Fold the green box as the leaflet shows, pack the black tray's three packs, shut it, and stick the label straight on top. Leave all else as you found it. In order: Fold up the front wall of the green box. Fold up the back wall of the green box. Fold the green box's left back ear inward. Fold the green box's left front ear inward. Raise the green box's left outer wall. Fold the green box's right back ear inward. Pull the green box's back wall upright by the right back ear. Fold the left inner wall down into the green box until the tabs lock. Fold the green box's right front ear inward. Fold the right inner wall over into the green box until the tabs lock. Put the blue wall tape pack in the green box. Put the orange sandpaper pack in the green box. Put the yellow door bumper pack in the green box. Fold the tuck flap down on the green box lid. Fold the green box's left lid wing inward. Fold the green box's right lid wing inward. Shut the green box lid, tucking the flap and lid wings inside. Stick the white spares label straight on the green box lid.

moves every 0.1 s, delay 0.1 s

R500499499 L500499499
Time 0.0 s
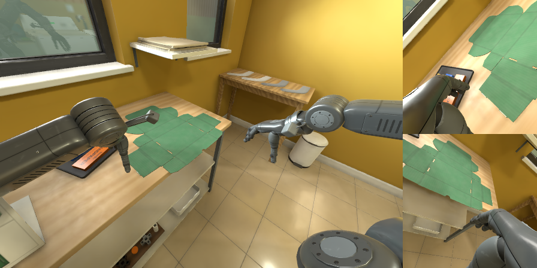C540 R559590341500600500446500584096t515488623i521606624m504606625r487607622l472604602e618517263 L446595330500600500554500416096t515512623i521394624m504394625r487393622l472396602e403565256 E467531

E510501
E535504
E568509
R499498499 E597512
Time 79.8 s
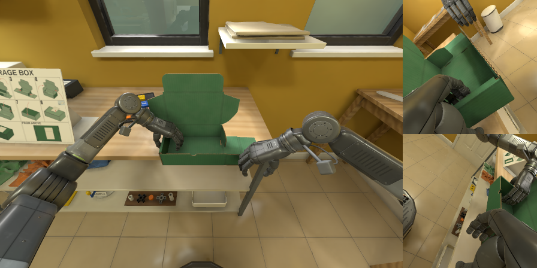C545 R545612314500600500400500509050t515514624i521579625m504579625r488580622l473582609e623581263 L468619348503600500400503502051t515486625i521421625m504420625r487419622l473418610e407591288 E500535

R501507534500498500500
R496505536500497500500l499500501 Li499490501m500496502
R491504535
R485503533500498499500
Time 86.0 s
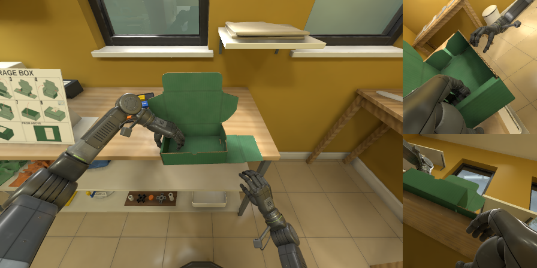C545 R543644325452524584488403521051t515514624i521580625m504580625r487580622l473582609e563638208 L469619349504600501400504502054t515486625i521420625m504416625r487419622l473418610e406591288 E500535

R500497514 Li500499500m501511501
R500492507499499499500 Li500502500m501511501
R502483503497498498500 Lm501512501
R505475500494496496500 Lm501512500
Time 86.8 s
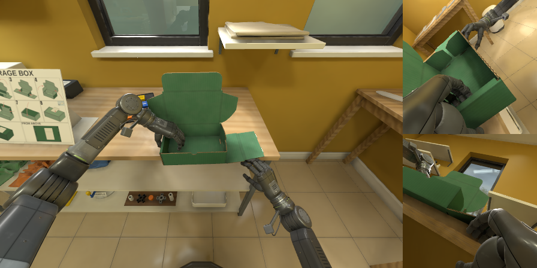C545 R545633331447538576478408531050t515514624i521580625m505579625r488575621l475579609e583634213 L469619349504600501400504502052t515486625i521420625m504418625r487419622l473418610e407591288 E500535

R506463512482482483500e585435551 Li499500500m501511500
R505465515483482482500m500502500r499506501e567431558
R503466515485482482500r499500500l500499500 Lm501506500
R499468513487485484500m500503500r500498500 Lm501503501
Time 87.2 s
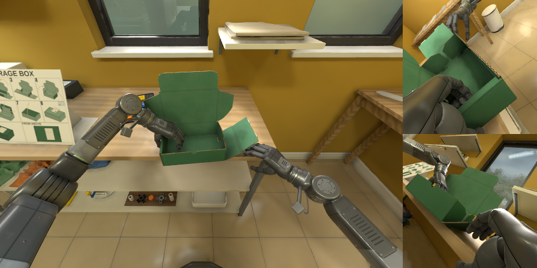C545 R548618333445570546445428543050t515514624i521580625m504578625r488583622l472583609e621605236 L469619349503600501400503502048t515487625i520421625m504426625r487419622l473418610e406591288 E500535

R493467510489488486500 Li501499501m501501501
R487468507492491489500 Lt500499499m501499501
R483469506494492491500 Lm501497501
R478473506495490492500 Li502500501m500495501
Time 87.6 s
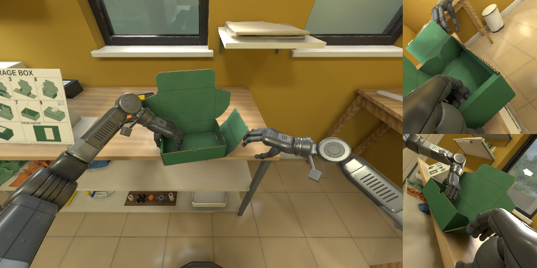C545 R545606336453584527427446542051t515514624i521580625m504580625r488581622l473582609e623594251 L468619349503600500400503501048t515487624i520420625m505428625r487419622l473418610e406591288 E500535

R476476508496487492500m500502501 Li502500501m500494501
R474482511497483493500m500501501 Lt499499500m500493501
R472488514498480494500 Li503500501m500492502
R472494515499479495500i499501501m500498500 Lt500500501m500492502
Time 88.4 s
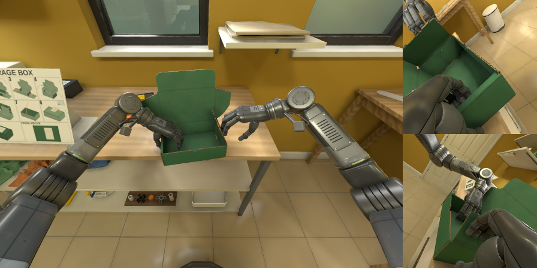C545 R528598345463593502407463506048t515514624i521575625m504580626r488581622l473582609e599588283 L468619349503600500400503501051t515486625i521420625m505422625r487419622l473418610e406591288 E500535

R482515510500496491500i500508500 Lm499494501
R486518508500499487500i500508500
R489518506501500486500i500506500 Li503502500
R494516504501501487500i500501500m500501500
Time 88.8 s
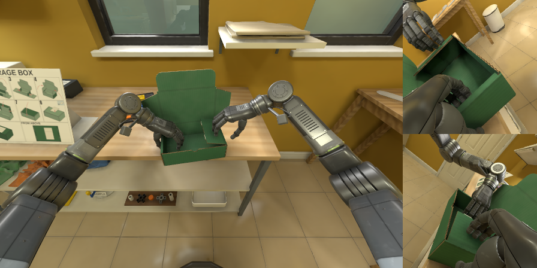C545 R522603349475597499403475500052t515514624i521582625m504579625r488581622l473582609e592585289 L468619349503600500400503501053t515486625i521419626m504419625r487419622l473418610e407591288 E500535

R498513501500501490500i500497500e496493504
Lm499497502
hold
Lt500500499i501503501m500497502
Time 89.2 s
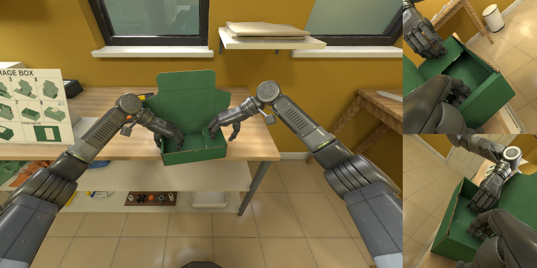C545 R521607349486599500401486500051t515514624i521581625m504581625r488581622l473582609e591583291 L468619349503600500400503501053t515486625i522419625m504419625r487419622l473418610e407591288 E500535

Lm500497502
Rt500501500i500499500m500500501r500499500l500498500 Li500502501m500497502
R499505503500498498500t500505500i500495500r500495500l500494500
R496508508500494496500l500494500
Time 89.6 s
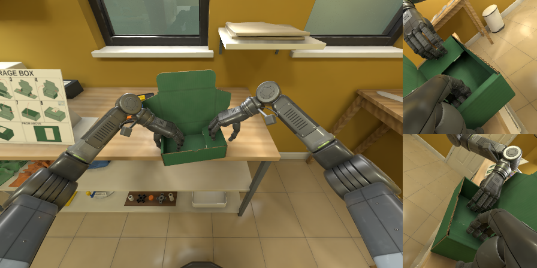C545 R521607350486599500401486500051t515514624i521580625m504581625r488580622l473581609e591583291 L468619349503600500400503501052t515486624i522420626m503419625r487419622l473418610e407591288 E500535

R494510512500491495500t500505500i500495500r500495500l500494500 Li500502500m501497501
R494511514500491495500t500504500i500501500r499500500 Li499502500
R496511513501492495500t500501500i500499500m500499499r499500500l500499500 Lm502498501
R496510512502494495500t500506499i500496499m500497499r500499500
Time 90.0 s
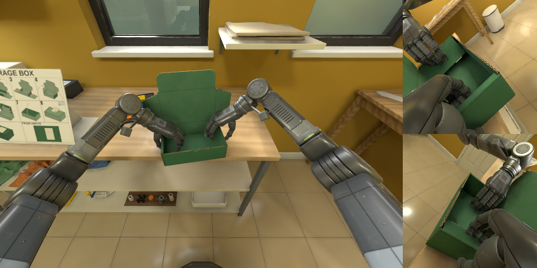C545 R519611355493600499401492487044t515520624i521578625m504581626r487577622l473574609e581580296 L469619349503600500400503501052t515486624i522420625m503419625r487419622l473418610e407591288 E500535

R497509509503496496500t500505499r500499500 Lt500500501
R498509507503498497500t500505499i500494500m500497500r500499500 Lm501499502
R499509506504499498500t500503500i500495500m500498500r500499500l500499500
R499508506504500498500t500503500i500495500m500498500l500498500
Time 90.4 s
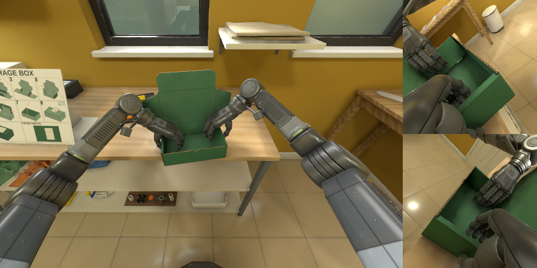C545 R518614357497600502402497483036t516525623i521575625m504578625r487576622l473575609e578579298 L469619349504600500400503502052t515487625i521420625m504419625r487419622l473418610e407591288 E500535

R499507504504500498500i499495500m500498500l500497500 Lm500500502
R499505503t500503500i499495500m500497500r500499500
Ri499495500l500498500
R500501501501500500500t500504499i500494499m500497500r500498500l500498500 Li499501500
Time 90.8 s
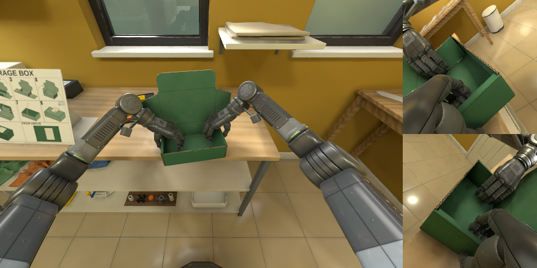C545 R518617359499600506402500482030t516527624i521572625m504574625r487575622l473572609e577580298 L469619349503600500400503502052t515487625i521421625m504420625r487419622l473418610e407591288 E500535

R500500500t500506499i500494499m500497500l500497500 Lt500499499
Rt500507499i500494499m500497500
Rt500504499i500496499r500499500l500498500 Li499500500
Rt499502500i500497500l500498500
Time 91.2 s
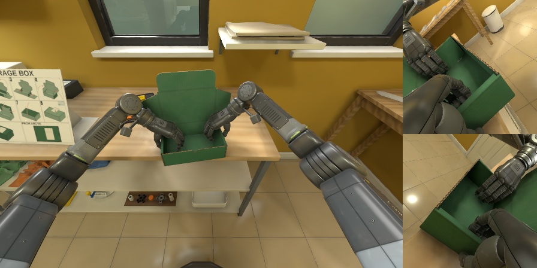C545 R518617359499600507402500483026t516529624i521569625m504571625r487573622l473569609e577580298 L469619349503600500400503502052t515487624i521421625m504420625r487419622l473418610e407591288 E500535

Rt499501500r500499500 Lt500498500
R500499500500500501500t500510498i500493499m500498500r500498500
R501500500499500502500t501514496i500491498m500497499r500497499 Lm501500502
R503500501499500503500t501517495i499490498m500496499l500498500 Li499499501
R503500501499500503500t501516495i499489497m500496499r500498500
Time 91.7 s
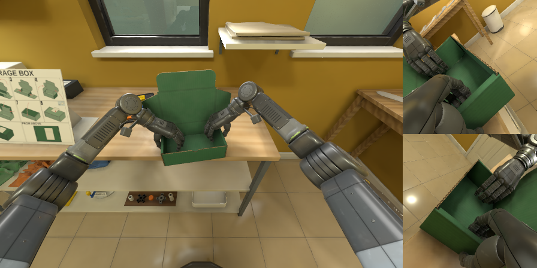C545 R518617359498600506402499483024t516530624i521569626m504570625r487571622l473568609e577580297 L469619349503600500400503502052t515487624i521421625m504419625r487419622l473418610e407591288 E500535

R503499501500500503500t501516495i499488497m500496499
R503499500500501504500t501516495i500486497m500495499r500499500
R503499500499500505500t501517494i500486496r500498500 Lt500499501i499499500m500501501
R504499501499500505500t502518494i499485496m500494499r500497499l500499500
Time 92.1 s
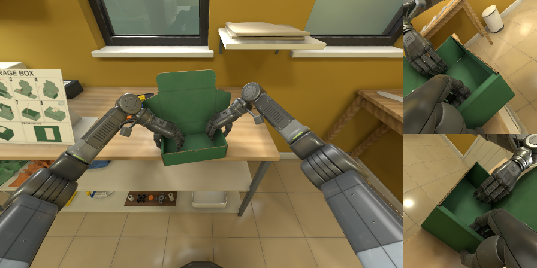C545 R519617359492600506402493483021t516533623i521569626m504569625r488569621l473566609e579582297 L469619349504600500400504502052t515486624i521421626m504419626r487419622l473418610e407591288 E500535

R503499501499500506500t502519493i499483495m500493498
R504498501499500507500 Lm501502501
R504498501499500506500t502520492i499481494m500492497 Lt500499500
R503498500499500504500 Li500499500
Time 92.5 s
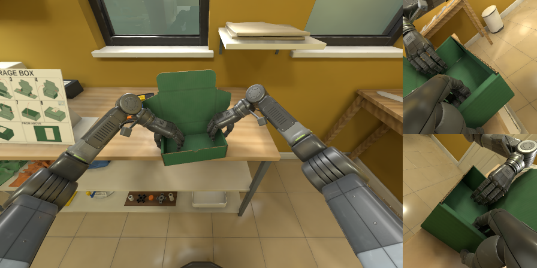C545 R520617360484599504403485483019t516534623i521568626m504569625r487568621l473566609e579583296 L469619349503600500400503502052t515486625i521420625m504419625r487419622l473418610e407591288 E500535

R502498500499500503500t502521492i499482494m500492497r500497500l500498500
Lt500499499m500503501
Rt503521491i499483494l500498500
Rt503521491i499483494m500494498r500498500l500497500 Lt500498499
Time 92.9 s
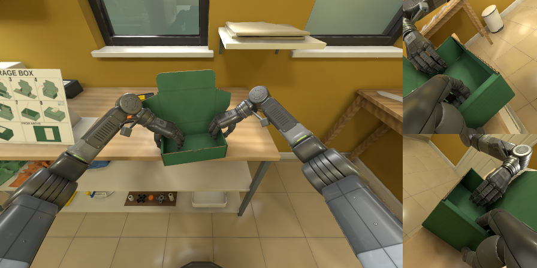C545 R520617360480598503403481483011t516538622i521564625m504565624r487566621l473565609e579584295 L469619348503600500400503502052t515486625i521420625m504419625r487419622l473418610e407591288 E500535

Rr500498500
Ri500486495r500498500l500497499
Rt503521491i500487496m500497500r500498500l500498500
R498497499503500501500t502517493i500489497m500498500l500499500 Lm500503502
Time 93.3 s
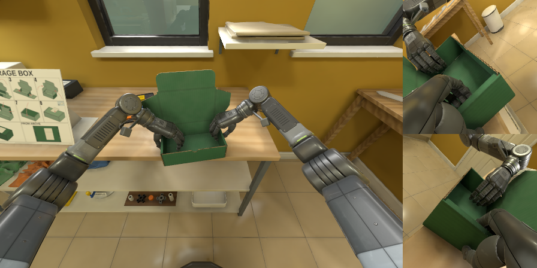C545 R520617360480598503403481483005t516540622i521559624m504561623r487563621l473562609e579584295 L469619348503600500400503502052t515487624i521421625m504420625r487419622l473418610e406591287 E500535

R499498498510500502500t502513495i500492497m500499500 Lt499498500
R500499498516500503500t501510497i500494498m501500500 Li501499501
R500499497519500504500t501508497i500495498m500501500e525515485 Lt499497500
R501500497520500504500t500507498
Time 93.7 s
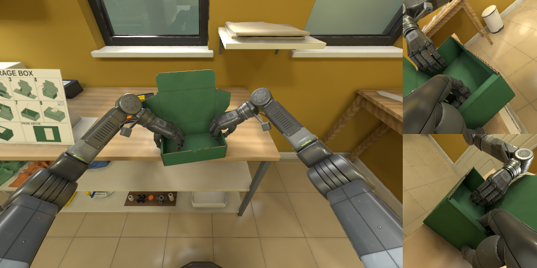C545 R520617360478597514404481481005t516539622i521559624m504561624r487562621l473563609e584587292 L469619348503600500400503502052t515487624i521421625m504420625r487419622l473418610e406591288 E500535

R501501497520499505500t500508497m500499500
R501503498519499505500t499507498
R502505499518499505500i499495499
R502507499516499505500t499506498
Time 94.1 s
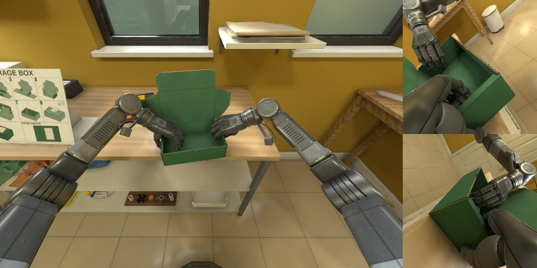C545 R521617360472586542405482474006t517539623i521559624m504561624r487562621l472563609e594595283 L469619349504600501400504502052t515486624i521421626m504420625r487419622l473418610e407591288 E500535

R502510500513499504500l501499500 Li501498500
R502513500509499503500t499504499
R502517500505499502500
R502521500m499500500 Li501499500
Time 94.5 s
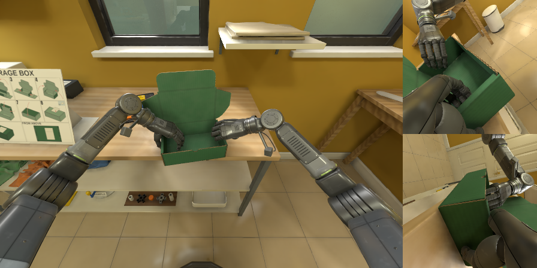C545 R521617360467577555406481471006t516539623i521559625m504561624r487562621l473563609e597599280 L469619349504600501400504502052t515486624i521420625m504419625r487419622l473418610e407591288 E500535

R503523500t500507498l500499500 Lm500504501
R503524501
R503523501502498499500
R503523501 Lt501498500i500501500
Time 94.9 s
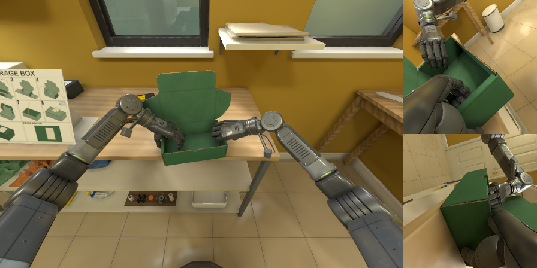C545 R521618361467577555406480471006t514538623i521558625m503561624r487562621l473563610e596600280 L469619349503600501400503501052t514486624i521419625m503419625r487419622l473418610e407591289 E500535

hold
Lm501505501
hold
R503519501 L497513499498500504500i500501500m502505501
R502515501502498500500t502506498i500496499m501500500 L498510499499500503500i500502500
R501511501502499500500 L498508501499501502500
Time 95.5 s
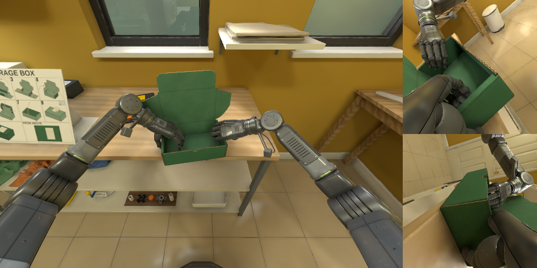C545 R521618360467578554406481471006t514538623i521559625m504561624r487562621l473563610e596599280 L469619349504600501400504501052t515486624i521419625m503419625r487419622l473418610e407591288 E500535

R501507501501500500500 L499506502499501501500
R503504502501501500500 L502504508499503501500t501498501
R505501505501502501500 L506504515500504502500
R510500509501504501500e504497498 L510504523500506502500i500499500
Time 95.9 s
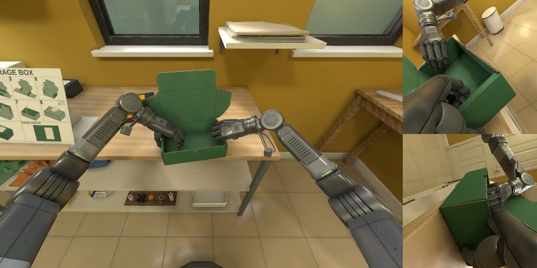C545 R522617361469578555405481474007t515538623i521559625m504561624r487562621l473563610e597599279 L470619351504600500400504505051t517487625i521421625m505422626r487419622l473418610e410590290 E500535

R514501512500507501500e505496498 L513504527500508501500t498497500
R517501513500509501500 L514504529500509501500t497496499m499500500
R518501513500509501500 L513504528501508501500t497495499
R515501511501507500500 L511504522501507501500t496495499m499499500
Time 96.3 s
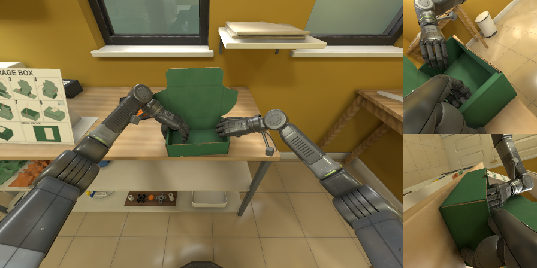C545 R528618366475578558403480485007t515538623i521558625m504561624r487562621l473563610e599597278 L475619362504600499401504515051t517487625i521420625m505423625r487419622l473418610e424582298 E500535

R511500508501505500500 L507504516501505501500m499499501
R505500504500503500500 L503504508m499499501
R502501502 Lm499499501
L499504500t498498500
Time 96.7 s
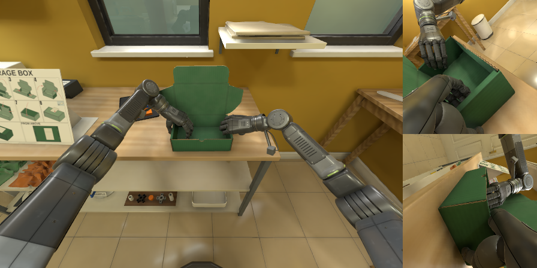C545 R530618368478578559402481489007t515538623i521559625m504561624r487562621l473563610e599597278 L477619366504600500402504520050t515485624i521420625m504421625r487419622l473418610e432577301 E500535

hold
Lt499499500m500499501
R499500499t500504499i500498499 Lt499503500i500497500m500495501r500497500l500496500
R498499499500501498500t500501500i500499500l500499500 L499502499t500509500i500493500m500490501r500493500l500495500
R497498498500501497500t500499500i500501500m500501500r500501500l500501500 L499499499t500510499i500492500m500488500
R496497498500502496500t500499500i500502500m500502500r500502500l500502500 L499494499t501507500m500488501l500498500
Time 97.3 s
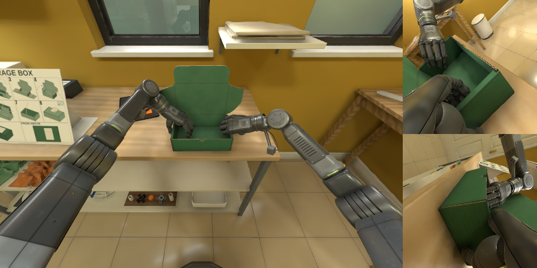C545 R531618368479578559402482490007t514537623i521559625m504561624r487562621l473563610e599597278 L477619366504600500402504520054t513487625i521417625m504420625r487416622l473414610e432577301 E500535

R496494497499502496500t500498500i500503500m500503500r500503500l500503500 L499484499t501503500i500498500m500491500l500497499
R496487496494503494500t500498500i500503500m500503500r500503500l500504500 L499470499m501500500
R496479494489503493500t500491500i500508500m500508500r500508500l500508500 L500459498i500501500m500504499
R496469492484504492500t501485501i500513500m500513501r500511501l500513499 L499455498500499500500
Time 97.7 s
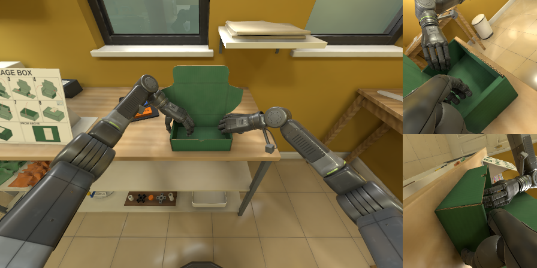C546 R530616367486581557401487493012t514535623i521562625m504564624r487565621l473566610e599594279 L477613366503600500402503520070t514494624i521412625m504407626r487412622l473411609e432574301 E500535

R498464490482504494500t501480501i500517500m500518501r500515501l500513500 L495459495500496499500m500503500
R501463489485504497500t501479501i500519500m500519501r500517501l499517499 L488469490501489497500e467503492
R505468487488505501500t500484500i500514500r500513500l500510500 L481479483502481495500
R514476484492511505500m500506500 L475490477503475494500
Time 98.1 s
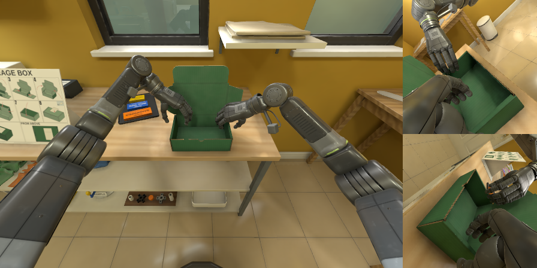C546 R530602362495593536400494501056t515513625i521582625m504585625r487583622l473585609e597582287 L474596364505600502401505510067t514494624i521413625m504412625r487412622l473410609e420573298 E500535

R524483481494518508500m500501500 L473495475504472492500
R536490476496524511500l500501500e542505466 L470498472504469492500
R545493471497530513500l499502500 L468497468504465491500
R552496468497535515500 L466497466504462490500
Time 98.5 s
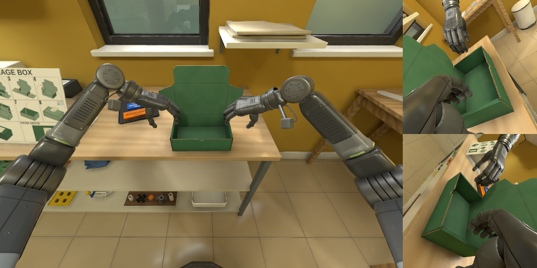C546 R538595355493595531404486523066t515506624i521587625m504588625r487588622l473588609e607582280 L465594356512599510404514476067t514494624i521413625m504412625r487412622l473410609e402582287 E500535

R553496467497537516500 L465497465505461490500
R553497467497537516500 L465498465505462490500
R552497467497537516500 L466498466504463491500
R545497471497533514500 L472498471503468492500
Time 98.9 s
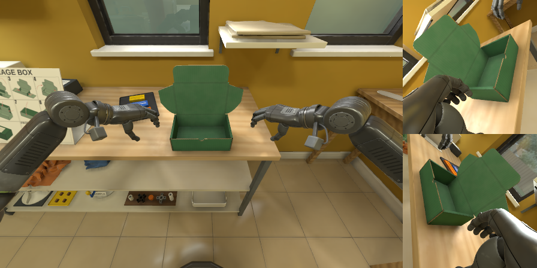C546 R559594343489594532431469566066t515506624i521587625m504588625r487588622l472590609e627581254 L450593343516596524432529432067t514494624i521413625m504412625r487412622l473410609e379587263 E500535

R535497478498525511500 L479498478503475493500
R521498487498515507500 L488499487502485496500
R510499494499507503500 L494500495500493498500
hold
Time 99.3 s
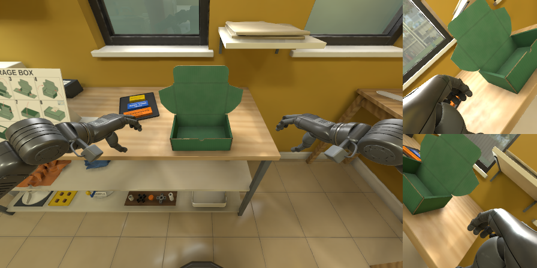C545 R574593334486593535465463586066t515506624i521587625m504588625r487588622l472590609e636568234 L441592335514593535464537415067t514494624i521413625m504412625r487412622l473410609e370583248 E500535

hold
hold
hold
hold
R500499499
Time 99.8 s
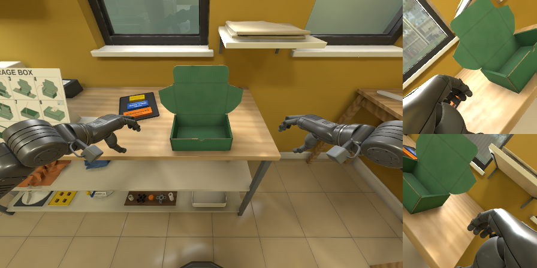C545 R574593333486593535466463586066t515506624i521587625m504588625r487588622l472590609e636568234 L441593335514593534464537414067t514494624i521413625m504412625r487412622l473410609e370583248 E500535

R500499498 L499500499
hold
R499499498
hold
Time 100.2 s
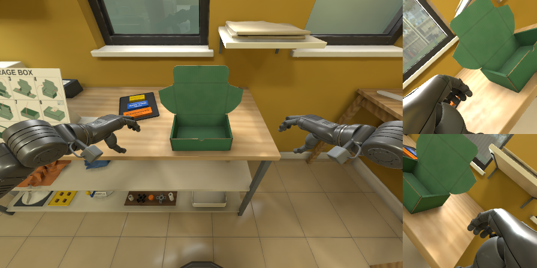C545 R574593333486593535466463586066t515506624i521587625m504588625r487588622l472590609e636568233 L441593335514593534464537414067t514494624i521413625m504412625r487412622l473410609e370583247 E500535

hold
hold
B502505495
B505516485
B511530471
